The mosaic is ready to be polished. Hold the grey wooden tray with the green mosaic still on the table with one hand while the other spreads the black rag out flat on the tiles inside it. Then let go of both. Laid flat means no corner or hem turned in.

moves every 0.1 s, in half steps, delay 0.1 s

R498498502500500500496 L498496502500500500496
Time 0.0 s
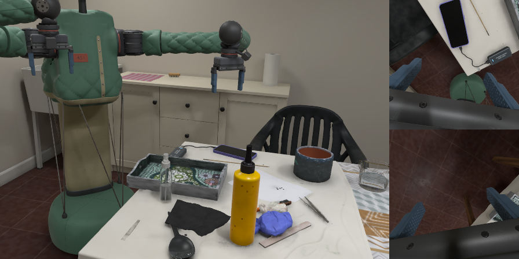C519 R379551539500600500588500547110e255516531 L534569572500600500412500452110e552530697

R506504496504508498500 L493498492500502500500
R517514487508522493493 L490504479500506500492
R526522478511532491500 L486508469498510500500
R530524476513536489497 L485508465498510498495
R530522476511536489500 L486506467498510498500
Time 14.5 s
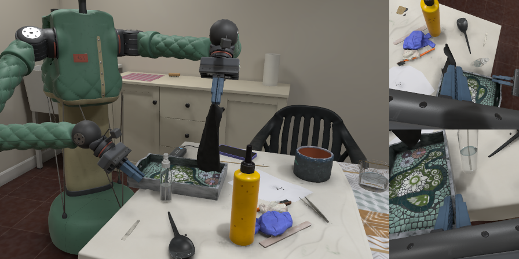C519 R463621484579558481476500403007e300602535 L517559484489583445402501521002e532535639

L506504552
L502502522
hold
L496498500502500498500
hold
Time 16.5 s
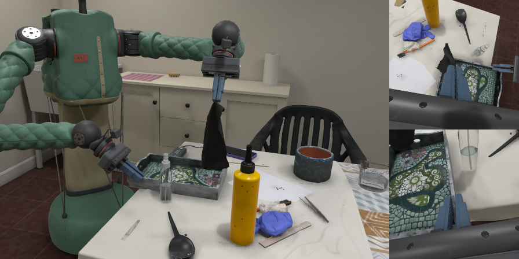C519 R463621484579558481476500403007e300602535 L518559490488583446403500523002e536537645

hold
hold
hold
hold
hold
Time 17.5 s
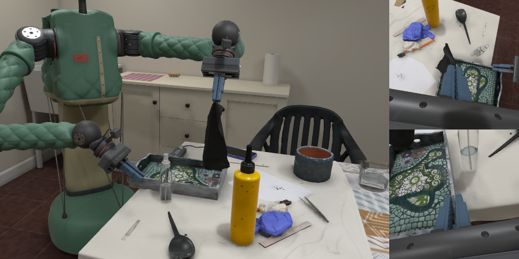C519 R463621484579558481476500403007e300602535 L518559490488583446403500523002e536537645

hold
hold
hold
hold
hold
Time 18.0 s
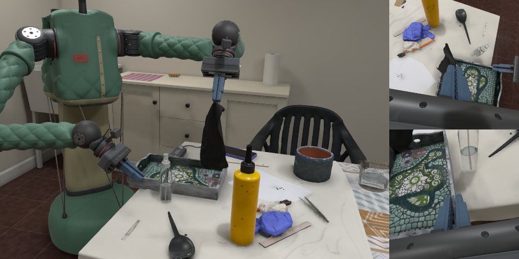C519 R463621484579558481476500403007e300602535 L518559490488583446403500523002e536537645

hold
hold
hold
hold
hold
L498500500498516500500
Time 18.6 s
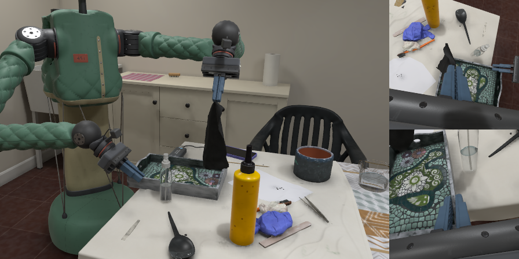C519 R463621484579558481476500403007e300602535 L518559490488583446403500523002e536537645

L498502500500532500500
L500504500500540500500
L498502500500540500500
L498504502500540500500e477512464
L498504504500540500500
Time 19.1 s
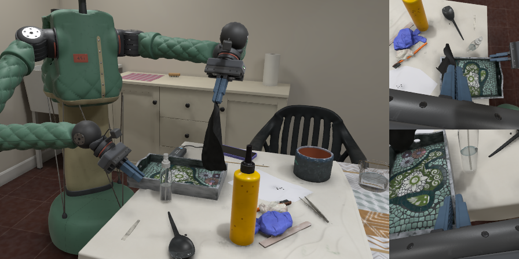C519 R463621484579558481476500403007e300602535 L518561490473583451413500549002e533540641

L500502502498540500500
L500504502500540500500
L500504504500540500500
L498500504500538500500
L498500504500524500500
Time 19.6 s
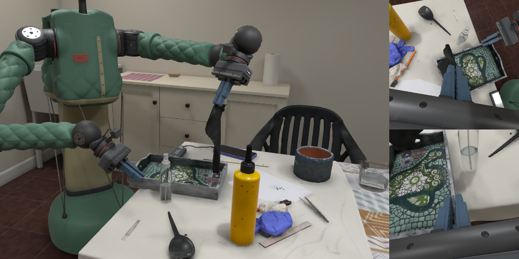C519 R463621484579558481476500403007e300602535 L518563490457583464436500577002e529542634

hold
hold
L500496502
L500496502
hold
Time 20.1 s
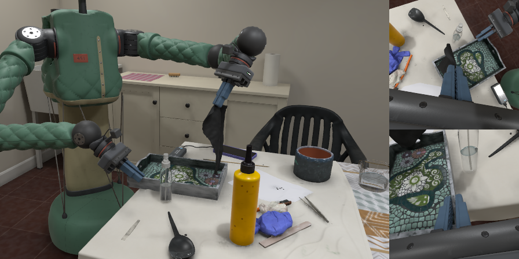C519 R463621484579558481476500403007e300602535 L518563490454583467441500581002e528542633

hold
hold
hold
hold
hold
